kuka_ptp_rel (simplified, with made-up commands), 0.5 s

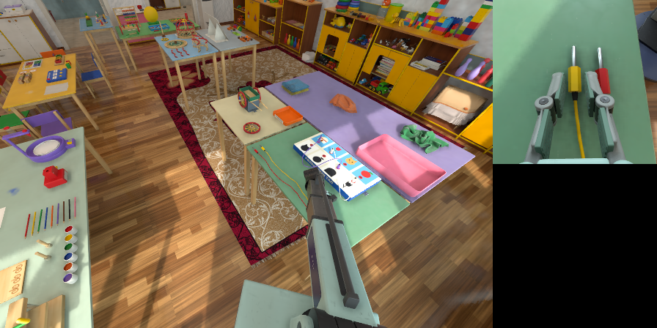R joints 0 67 116 110 -31 -103 -40, 561 -110 25, -53 -50 -68, -68 73 0, 22. Torso joints 696. Base. Camera 31 187 944, 64 15 -75, 22 -98 0

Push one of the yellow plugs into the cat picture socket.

PTP_REL {A1 0.06, A2 -0.06, A3 0.2, A4 0.2, A5 -0.04, A6 0.04, A7 0.00}
GRIP(0.1)
